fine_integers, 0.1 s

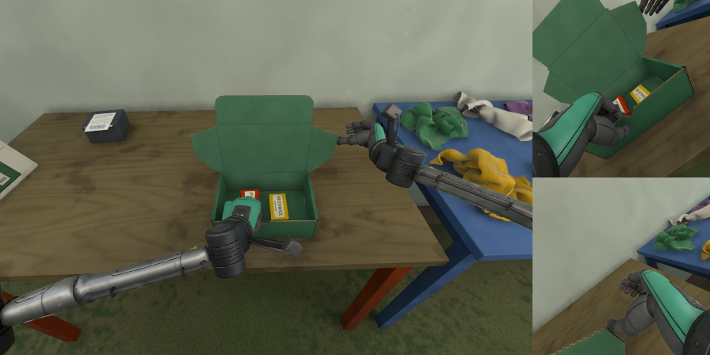R 664 -207 958, 64 64 -41, 71 -71 0, 60, tips 15 10 125, 21 85 125, 4 84 125, -12 85 121, -27 87 109. L 453 32 840, 26 -2 -96, -96 9 -26, 0, tips 16 -40 123, 22 -52 125, 4 -51 124, -13 -50 122, -28 -52 109. Base. Head 0 40. Camera 122 0 1335, 71 0 -71, 0 -100 0
66446,-20721,95777,-21629,-8992,-13927,5953,1481,995,12468,2070,8452,12514,395,8442,12521,-1236,8529,12137,-2729,8729,10885,45269,3160,83971,-19801,21811,-2902,0,1573,-3997,12342,2238,-5221,12547,364,-5132,12424,-1283,-4998,12174,-2761,-5156,10886,0,0,0,-8,6970

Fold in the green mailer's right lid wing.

66515,-20664,95640,-21645,-8984,-13906,6005,1491,908,12466,2072,8408,12513,393,8427,12518,-1238,8528,12136,-2732,8766,10883,45261,3175,82938,-19893,21819,-2795,14,1900,-7064,10791,1933,-3423,11741,429,-4471,12091,-1201,-4447,11927,-2667,-5059,10890,10,8,0,12,6977
